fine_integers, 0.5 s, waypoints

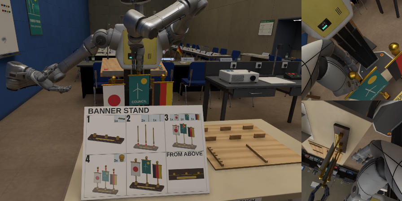R 407 -428 292, 23 91 33, -10 36 -93, 104, tips 9 -10 133, 25 112 135, 7 113 135, -11 113 131. L 482 -49 351, 0 -2 -100, 99 -14 0, 16, tips 16 -36 134, 25 -67 135, 6 -69 136, -11 -64 132. Base. Camera 1476 -156 509, -94 16 -31, 16 99 2
40738,-42835,29221,-12012,2667,-478,10370,876,-996,13307,2488,11226,13491,650,11270,13534,-1136,11310,13134,48216,-4872,35059,23674,20493,-173,1591,1616,-3582,13372,2522,-6725,13487,643,-6861,13561,-1121,-6375,13166,0,0,0

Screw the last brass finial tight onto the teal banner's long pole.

40691,-42770,29277,-12038,2647,-502,10370,877,-993,13308,2491,11222,13493,655,11266,13535,-1140,11305,13136,48145,-4961,35046,30985,5120,-33,147,1711,-5257,12782,2399,-5837,13192,648,-6055,13259,-1121,-6366,13168,-46,74,8
